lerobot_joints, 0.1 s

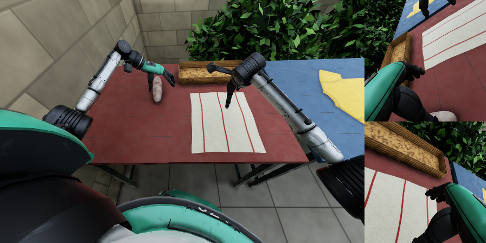R joints 58 14 -56 90 20 -87 53, 572 0 115, 0 0 -100, 100 0 0, 96, tips 15 -12 123, 21 106 124, 4 106 125, -13 107 122, -28 104 102. L joints 39 42 -12 75 81 -83 -55, 550 325 94, 0 -12 -99, -55 83 -10, 96, tips 15 12 123, 21 -106 124, 4 -106 125, -13 -107 122, -28 -104 102. Torso joints 268. Base. Camera 114 28 512, 53 24 -81, 36 -93 -4
{"right_j1.pos": 57.8, "right_j2.pos": 14.2, "right_j3.pos": -55.7, "right_j4.pos": 89.5, "right_j5.pos": 20.5, "right_j6.pos": -86.8, "right_j7.pos": 53.1, "right_grip.pos": 100, "right_thumb_x.pos": 14.9, "right_thumb_y.pos": -12.0, "right_thumb_z.pos": 123.1, "right_index_x.pos": 21.1, "right_index_y.pos": 105.6, "right_index_z.pos": 124.2, "right_middle_x.pos": 3.9, "right_middle_y.pos": 106.3, "right_middle_z.pos": 125.3, "right_ring_x.pos": -12.6, "right_ring_y.pos": 106.7, "right_ring_z.pos": 121.6, "right_little_x.pos": -28.2, "right_little_y.pos": 104.3, "right_little_z.pos": 102.2, "left_j1.pos": 38.7, "left_j2.pos": 42.4, "left_j3.pos": -12.1, "left_j4.pos": 74.8, "left_j5.pos": 80.9, "left_j6.pos": -82.5, "left_j7.pos": -55.0, "left_grip.pos": 100, "left_thumb_x.pos": 15.0, "left_thumb_y.pos": 12.0, "left_thumb_z.pos": 123.1, "left_index_x.pos": 21.1, "left_index_y.pos": -105.7, "left_index_z.pos": 124.2, "left_middle_x.pos": 4.0, "left_middle_y.pos": -106.2, "left_middle_z.pos": 125.3, "left_ring_x.pos": -12.6, "left_ring_y.pos": -106.9, "left_ring_z.pos": 121.5, "left_little_x.pos": -28.2, "left_little_y.pos": -104.4, "left_little_z.pos": 102.2, "t1.pos": 268.5, "forward.pos": 0.0, "left.pos": 0.0, "turn_left.pos": 0.0}

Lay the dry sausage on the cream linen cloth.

{"right_j1.pos": 57.9, "right_j2.pos": 14.2, "right_j3.pos": -55.7, "right_j4.pos": 89.6, "right_j5.pos": 20.5, "right_j6.pos": -86.9, "right_j7.pos": 53.1, "right_grip.pos": 100, "right_thumb_x.pos": 14.9, "right_thumb_y.pos": -12.0, "right_thumb_z.pos": 123.1, "right_index_x.pos": 21.1, "right_index_y.pos": 105.6, "right_index_z.pos": 124.3, "right_middle_x.pos": 3.9, "right_middle_y.pos": 106.3, "right_middle_z.pos": 125.3, "right_ring_x.pos": -12.6, "right_ring_y.pos": 106.7, "right_ring_z.pos": 121.6, "right_little_x.pos": -28.2, "right_little_y.pos": 104.3, "right_little_z.pos": 102.2, "left_j1.pos": 46.5, "left_j2.pos": 43.6, "left_j3.pos": -20.0, "left_j4.pos": 65.0, "left_j5.pos": 85.0, "left_j6.pos": -80.0, "left_j7.pos": -64.6, "left_grip.pos": 100, "left_thumb_x.pos": 15.0, "left_thumb_y.pos": 12.0, "left_thumb_z.pos": 123.1, "left_index_x.pos": 21.1, "left_index_y.pos": -105.7, "left_index_z.pos": 124.2, "left_middle_x.pos": 4.0, "left_middle_y.pos": -106.2, "left_middle_z.pos": 125.3, "left_ring_x.pos": -12.6, "left_ring_y.pos": -106.9, "left_ring_z.pos": 121.5, "left_little_x.pos": -28.2, "left_little_y.pos": -104.4, "left_little_z.pos": 102.2, "t1.pos": 268.2, "forward.pos": 0.0, "left.pos": 0.0, "turn_left.pos": 0.0}
